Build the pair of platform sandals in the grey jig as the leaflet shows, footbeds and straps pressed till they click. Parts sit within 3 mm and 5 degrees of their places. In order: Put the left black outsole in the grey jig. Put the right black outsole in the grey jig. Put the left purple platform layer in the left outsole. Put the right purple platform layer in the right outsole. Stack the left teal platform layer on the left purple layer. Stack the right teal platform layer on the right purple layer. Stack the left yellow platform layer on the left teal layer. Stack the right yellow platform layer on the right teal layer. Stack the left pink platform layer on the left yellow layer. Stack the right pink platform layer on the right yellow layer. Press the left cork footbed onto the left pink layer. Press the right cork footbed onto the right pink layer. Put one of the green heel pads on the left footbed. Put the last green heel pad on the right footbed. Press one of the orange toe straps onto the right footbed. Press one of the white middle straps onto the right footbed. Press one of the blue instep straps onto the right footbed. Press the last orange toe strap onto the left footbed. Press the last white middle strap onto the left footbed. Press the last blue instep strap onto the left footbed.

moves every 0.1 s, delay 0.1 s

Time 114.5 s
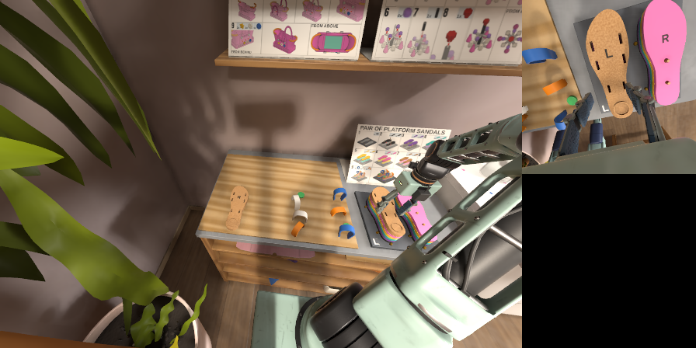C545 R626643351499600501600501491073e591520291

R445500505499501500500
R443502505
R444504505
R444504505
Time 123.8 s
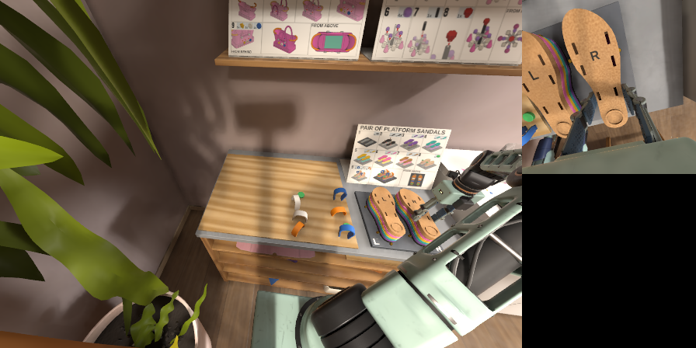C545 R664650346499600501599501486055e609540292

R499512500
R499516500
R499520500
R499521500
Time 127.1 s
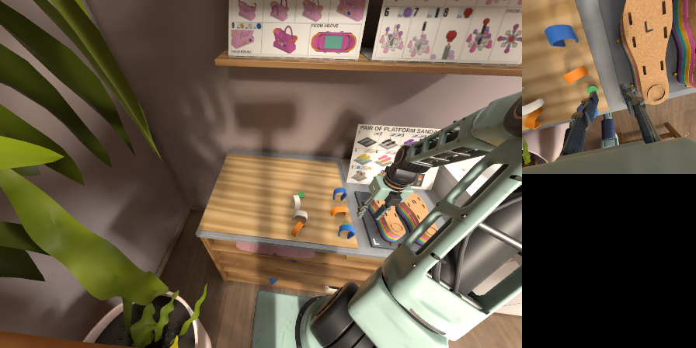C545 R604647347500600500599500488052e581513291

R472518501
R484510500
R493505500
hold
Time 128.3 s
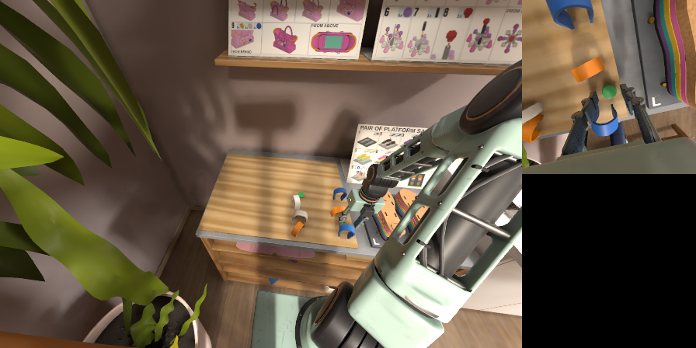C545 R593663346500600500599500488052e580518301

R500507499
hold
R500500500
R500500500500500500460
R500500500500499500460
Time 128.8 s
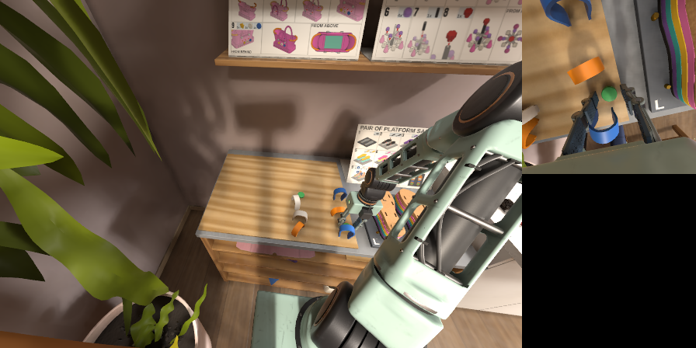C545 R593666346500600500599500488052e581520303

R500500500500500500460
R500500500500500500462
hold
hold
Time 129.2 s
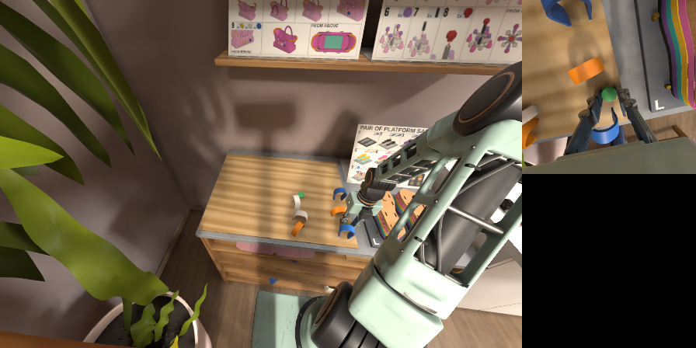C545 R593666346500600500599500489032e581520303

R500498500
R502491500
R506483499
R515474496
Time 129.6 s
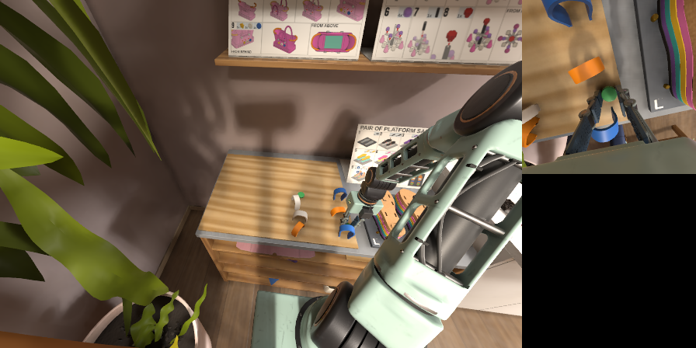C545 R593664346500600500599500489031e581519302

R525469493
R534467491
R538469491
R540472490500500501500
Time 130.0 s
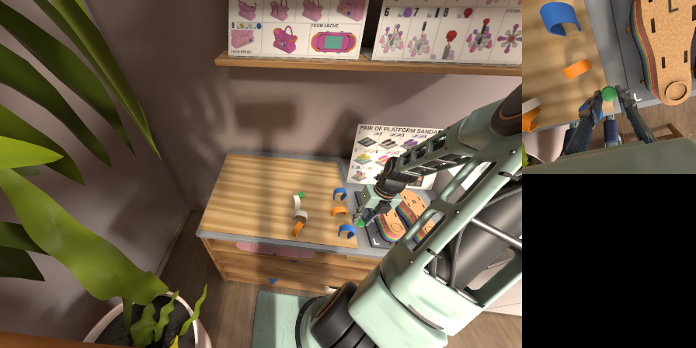C545 R603652344500600500599500489031e581514293

R542477489
R544486488500499500500
R541495489
R532500492
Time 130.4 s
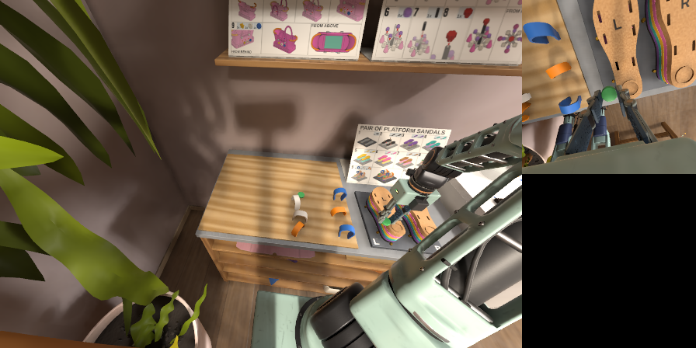C545 R622642339499600500599501489031e586513285

R522501495
R510501497
hold
R500500500
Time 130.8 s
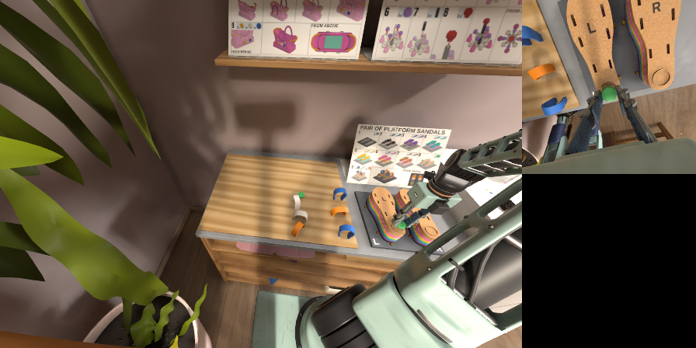C545 R631642337499600500599501490031e590516284

hold
R500501500
R499506500e505503498
R499511500e507505500
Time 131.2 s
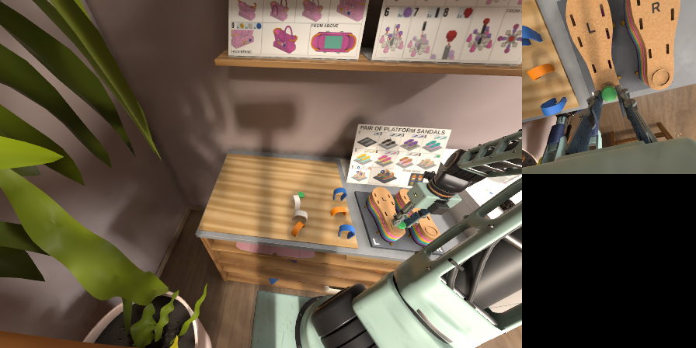C545 R632642337499600500599501490031e590516284

R500511500
R500508500
R500504500
hold
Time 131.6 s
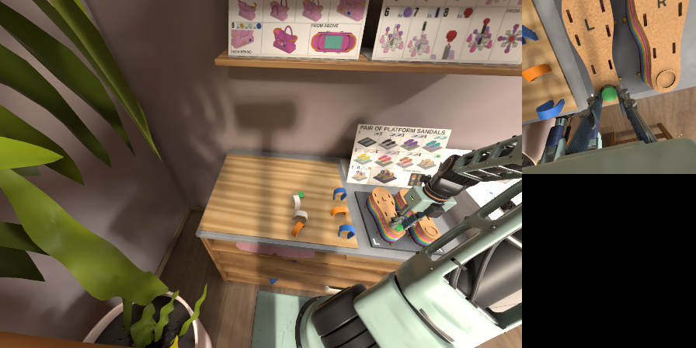C545 R631646337499600500599501490031e592518284

hold
R500501500500500500520
hold
hold
hold
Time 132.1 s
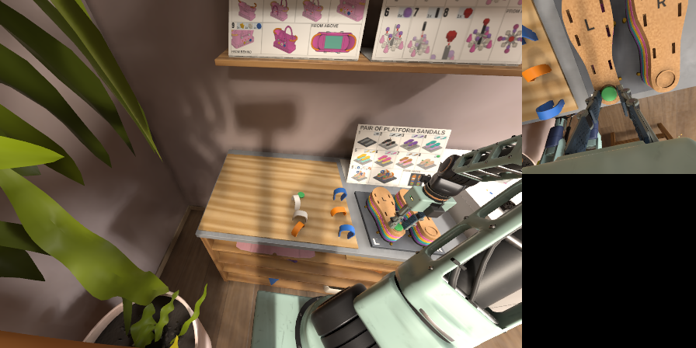C545 R631646337499600500599501490043e592518285

hold
hold
R498495501
R495487503
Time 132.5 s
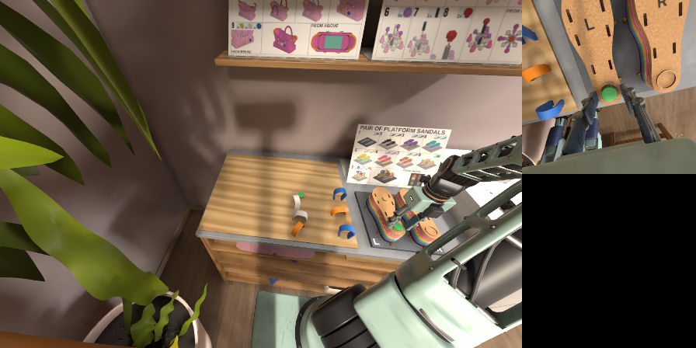C545 R631647337499600500599501490052e592518284

R486485509
R473491517
R463497525
R457502528
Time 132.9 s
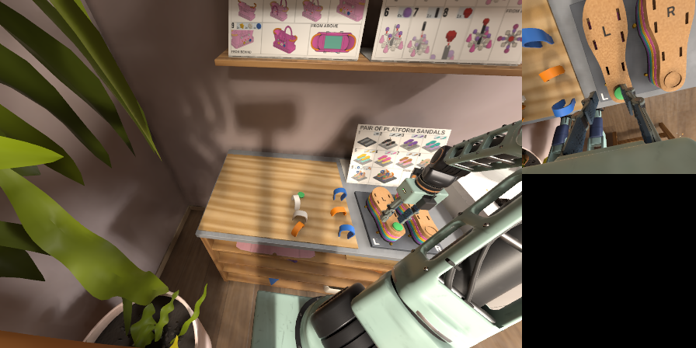C545 R623642342499600500599501490052e588515285

R455505529
R455507529
R455508529
R454508529
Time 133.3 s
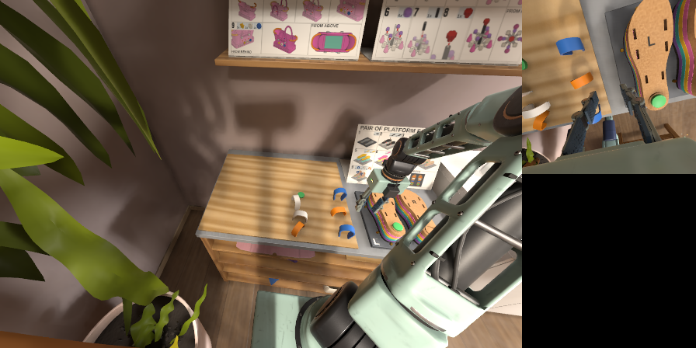C545 R604644354500600500599500490052e581514293

R455508529
R456508529
R455508529
R455507529
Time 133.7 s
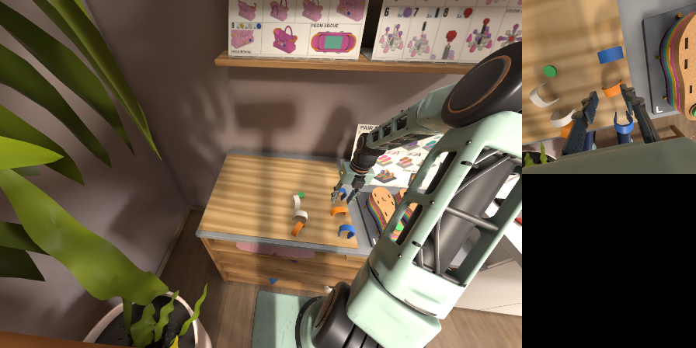C545 R584648367500600500599500490052e574516303

R454508529e485511522
R456508529500501500500e485512522
R456508528
R456507528501500500500
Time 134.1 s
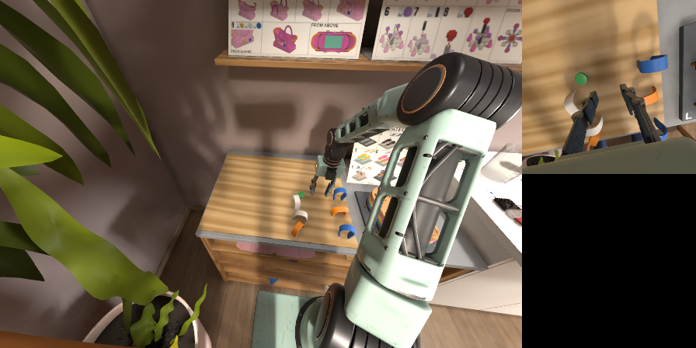C545 R564651379500600499599500489052e567521313

R464506523
R475504516
R486502510
R494501504
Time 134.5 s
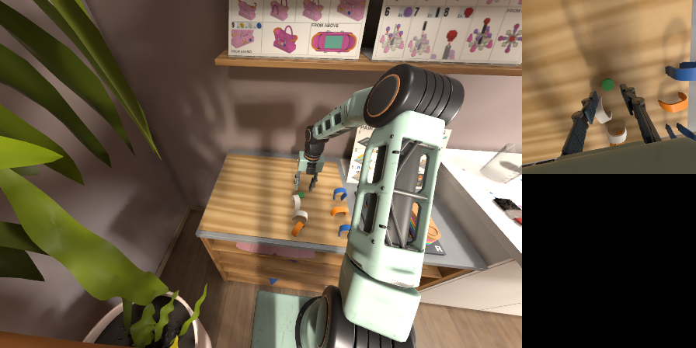C545 R551653388500600500599500489052e559526321

hold
hold
hold
hold
R502508501
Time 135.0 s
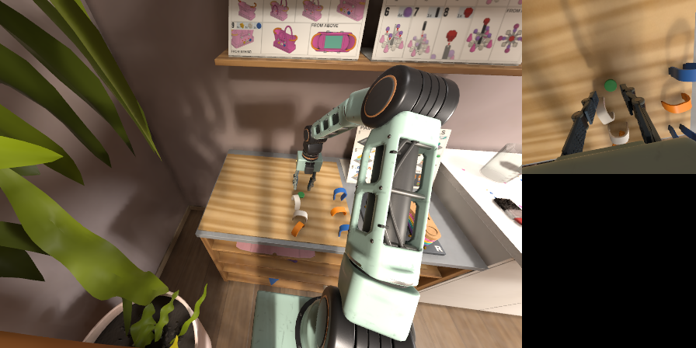C545 R550653388500600500599500489052e559526322

R503517501
R502523501
R501522500
R501518500
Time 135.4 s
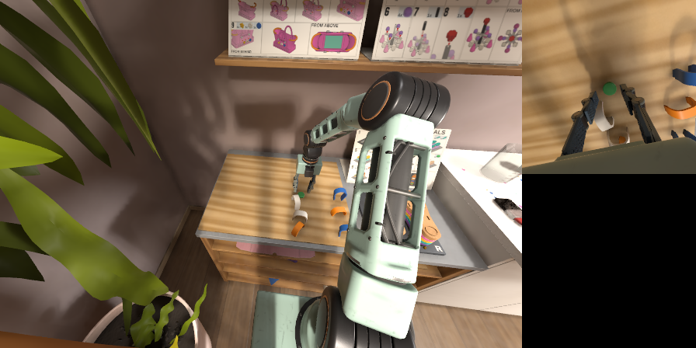C545 R550659388500600500599500489052e559530325

R501514500
R500508500
hold
hold
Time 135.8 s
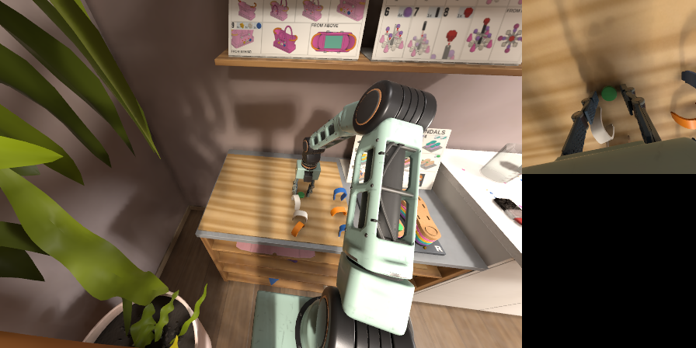C545 R551666388499600500599501489052e559533327

R500500500500500500460
R500500500500500500460
R500500500500500500460
R500500500500500500460
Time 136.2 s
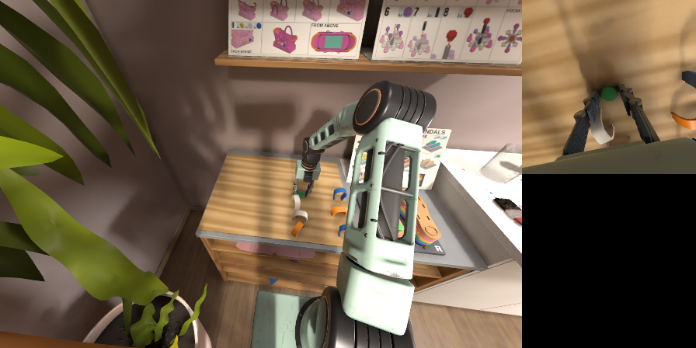C545 R551665388499600500599501489039e559533327

R500500500500500500467
hold
hold
hold
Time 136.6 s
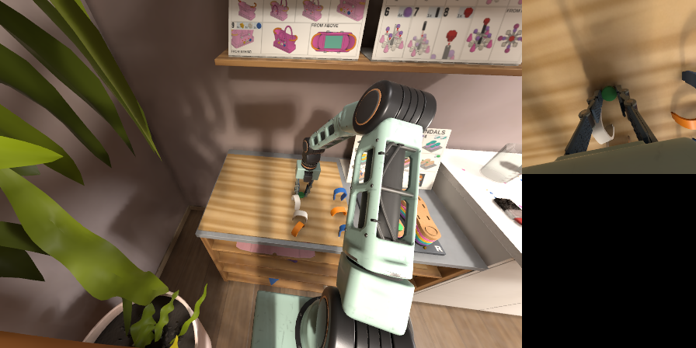C545 R551665388499600500599501489031e559533327

R500498500
R503490499
R509482495
R523480488
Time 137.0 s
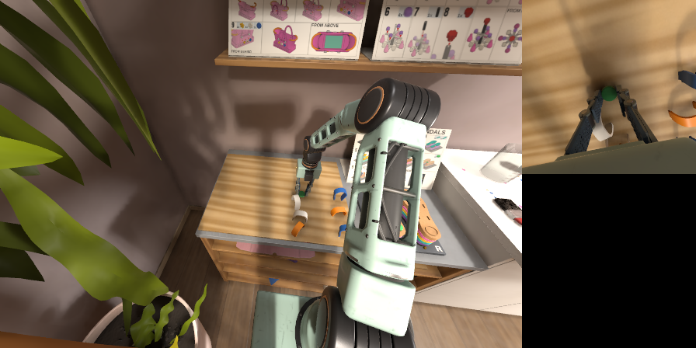C545 R552663388500600500599500489031e560532326

R537482481
R545485477
R548486476
R548487476e525490476
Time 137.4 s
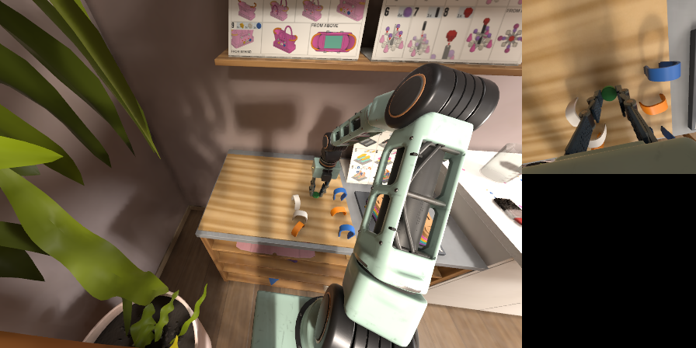C545 R568655380499600501599501489031e566525318

R549487475
R549487475
R549487475
R549487475
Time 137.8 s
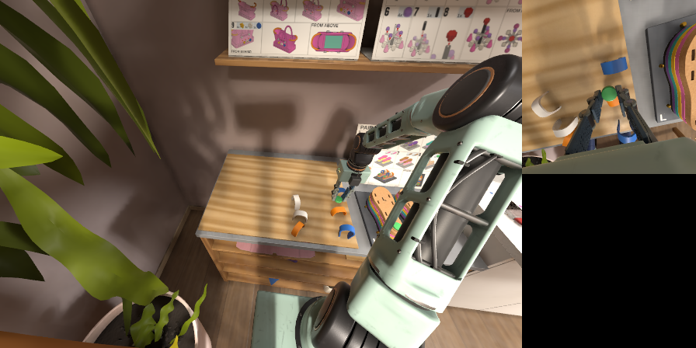C545 R589649369499600501599501489031e576520307

R549487476
R549487475
R549488475
R549490475
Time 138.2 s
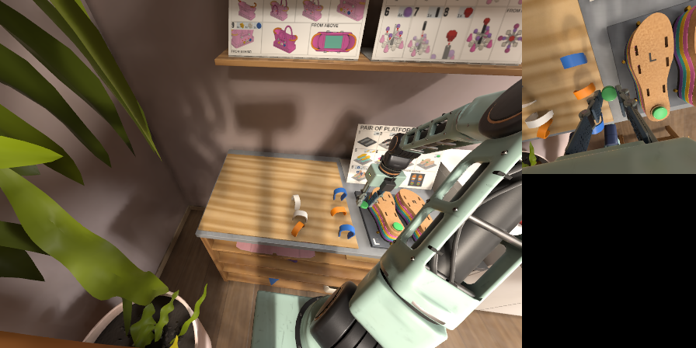C545 R610644359499600501599501489031e583518297

R550492475500500500500
R549495475
R549497475
R550500474
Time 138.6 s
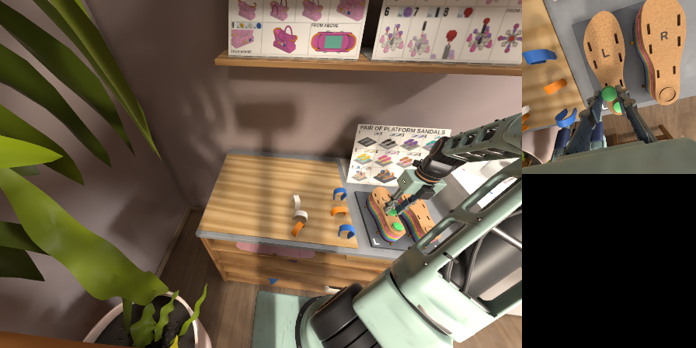C545 R632641348499600501599501489031e591519290

R549503475e524514487
R549504475
R546504477
R534504483
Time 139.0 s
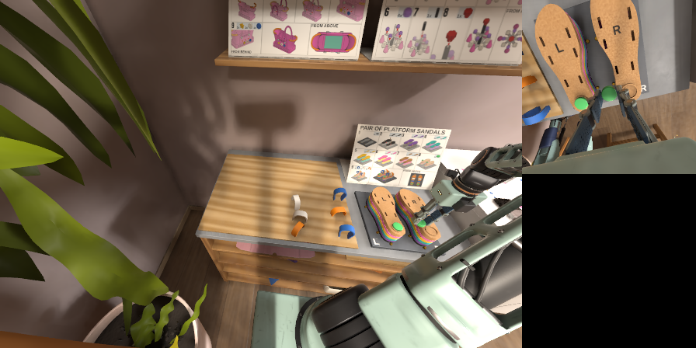C545 R653642338499600501599502489031e600525284

R522503489
R511501494
R504500498
hold
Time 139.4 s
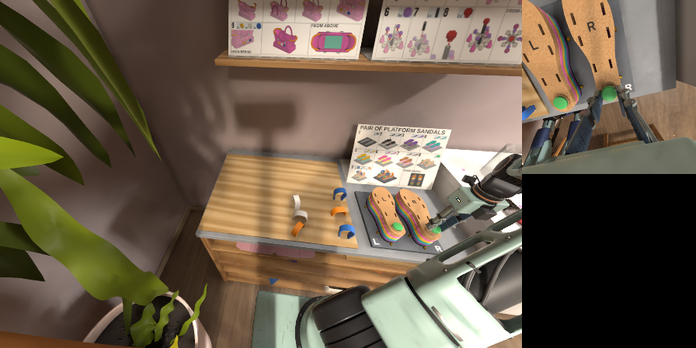C545 R662643333499600501599501489031e605529282

hold
R500505501
R500509501
R500509501
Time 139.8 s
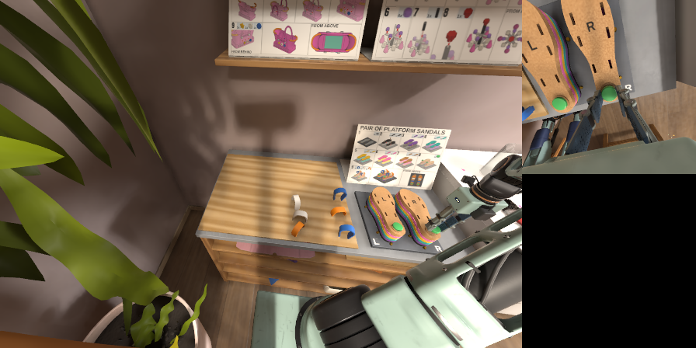C545 R662644334499600501599501489031e606530282

R500506500
R500503500
hold
R500503500
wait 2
R500499500
R500497499
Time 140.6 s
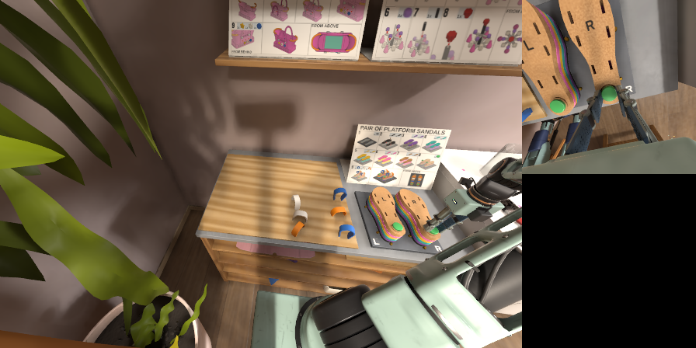C545 R662646334499600501599501489031e606531283

R500499499
R500503500
R500505500
R500502500
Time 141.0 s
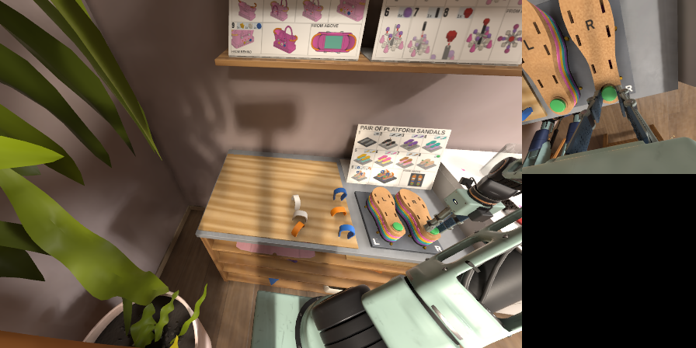C545 R662646334499600501599501489031e606531283

hold
hold
R500500500499500500521
hold
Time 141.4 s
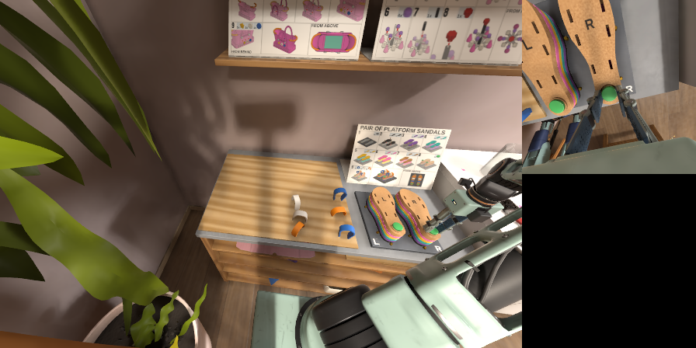C545 R662646333499600501599501489031e606531283

hold
hold
R500499500
R498492501
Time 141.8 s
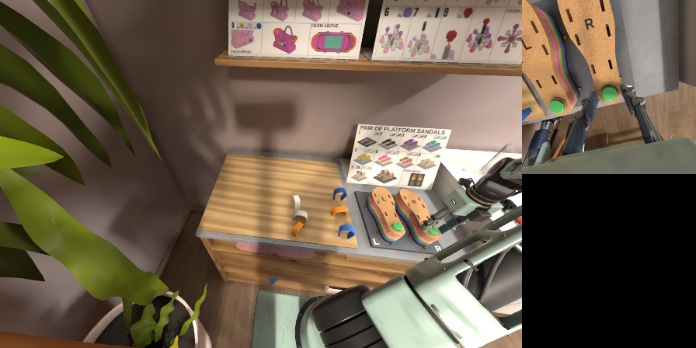C545 R662646333499600500599501489052e606531283

R493484503501499500500
R482484508
R470490512500498500526
R460495517500497500500
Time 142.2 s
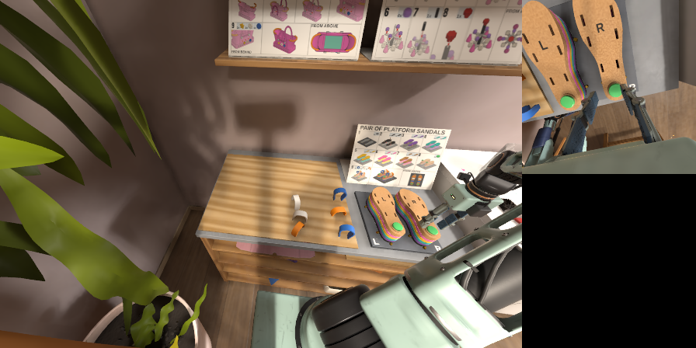C545 R657641336499600501599501490052e603527283

R454498519500496500500
R452499519500497501500
R451501520501497501500
R452502520501497500500e484490506
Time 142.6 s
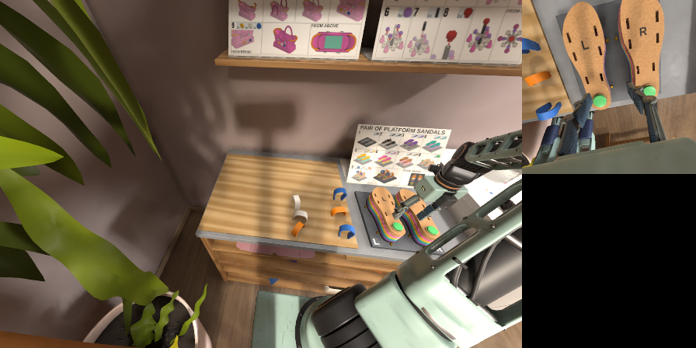C545 R637640343499600501600501495078e594520286

R453503519500496500500
R453504519500496501500
R453505519500497501500
R452506520501497500500
